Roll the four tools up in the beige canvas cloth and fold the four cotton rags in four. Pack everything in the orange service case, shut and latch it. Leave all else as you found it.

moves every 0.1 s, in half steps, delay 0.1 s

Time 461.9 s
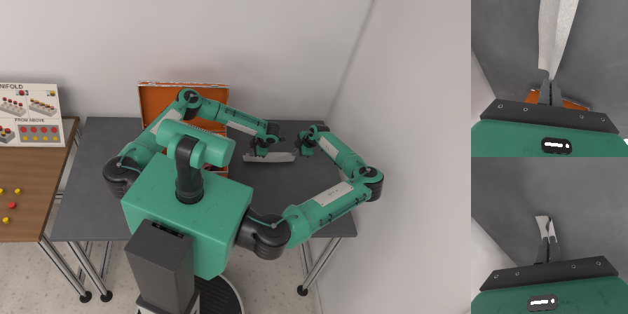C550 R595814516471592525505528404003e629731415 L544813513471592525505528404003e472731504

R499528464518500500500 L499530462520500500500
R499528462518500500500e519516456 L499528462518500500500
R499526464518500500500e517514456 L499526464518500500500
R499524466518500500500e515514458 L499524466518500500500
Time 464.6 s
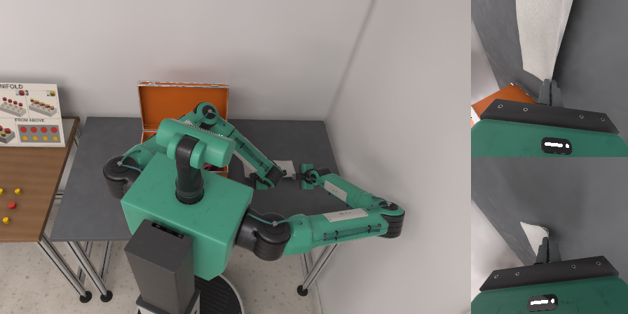C550 R596828494470578555504559419003e640738388 L545827492470578555504558419003e487738494

R496492500 L496494500
R498494496 L498494496
R498496490 L498494492
R496496488 L498496486
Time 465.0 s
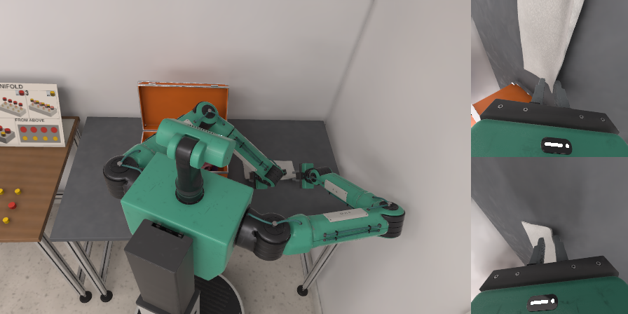C550 R596827494470578555504559419020e640738388 L545826492470578555504558419020e487737494

R496492488 L498494486
R496488488500500500503 L498490488500500500504
R498482484 L498482484
R501476478498500498504 L500476480500498498505
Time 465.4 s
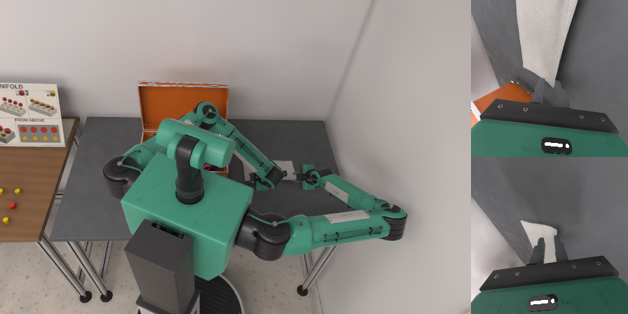C550 R596826492470578555504559419021e640737385 L545825490470578555504558419021e488737494

R505468476494502496500 L502472480500494494500
R513460478490502494504 L506472482498492490505
R522454485482504492500 L510474494494486486500
R530450491476506489503e498462512 L514476504492480480505e482490514
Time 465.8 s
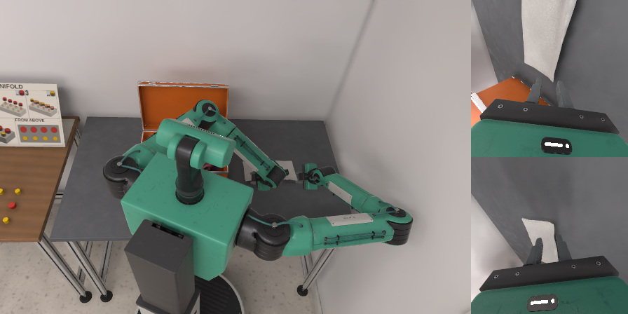C550 R598820487472581552505555417029e641734380 L546820486471579553509558419031e487734494

R536446497472506487500 L516478508491478476500
R540444497468506485504 L518478510491478476505
R542444497468506485500 L520478510493476476500
R542444497468506485503 L520478510493476474505
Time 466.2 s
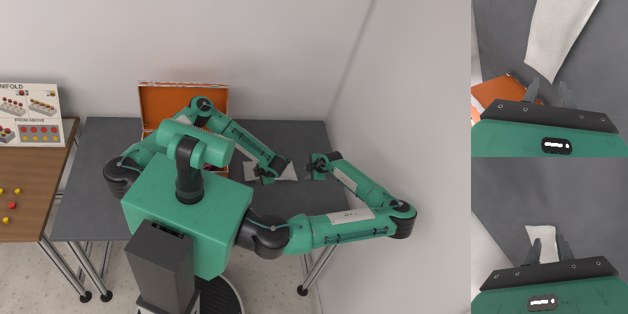C550 R607809486482592535505536407036e641725383 L550815487477587544531549418041e482733498

R542444495468506485500 L520478510491478474500
R540444495470506485500 L518478512491476476505
R534450497474506487500 L518480512493474478500
R528458497478506489503e485470538 L518482512492474480506
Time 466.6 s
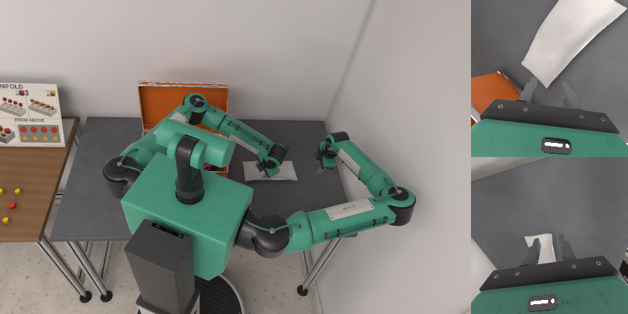C550 R617797485494599513503513401039e639718390 L555810490487593534554535423051e477733501

R520470496484504492500 L518488514492472484500
R510482498490502494500 L514492514492470488505e500508500
R504490498 L512496514490468490500e500508500
L512496516490468492505
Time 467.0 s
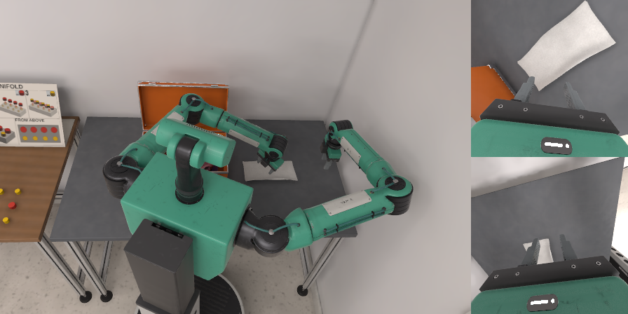C550 R622790485500600501500501400042e636713395 L559808493493596526573523436062e475735502

R498498498500500500500 L512496516490468492500
L512496516492468492505
R496498500 L512498516492466494500
L514498516490466494506
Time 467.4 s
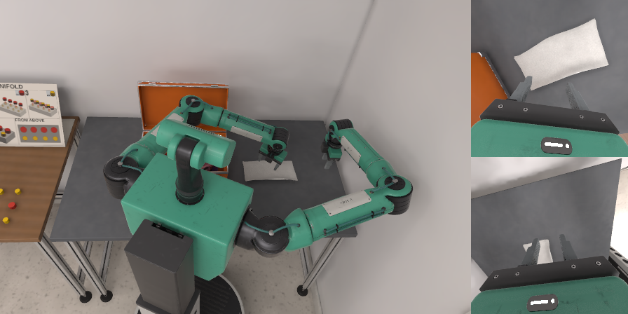C550 R622790485500600500500500400042e636713395 L562807497493598517588514455072e475737502

L512498516490468492500
L514496516492468492505
L512496516492468494500
L514496514490468494504
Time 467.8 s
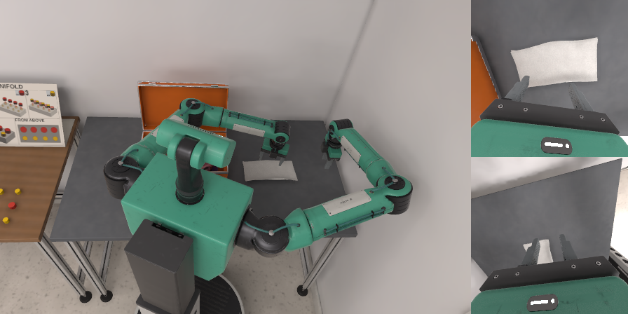C550 R622790485500600500500500400042e636713395 L566807501495600509597506478083e475741501

L512496514492470494500e506506494
L510496512494476494500e504500496
L506496508496484496500e502502496
L502498504498490496500
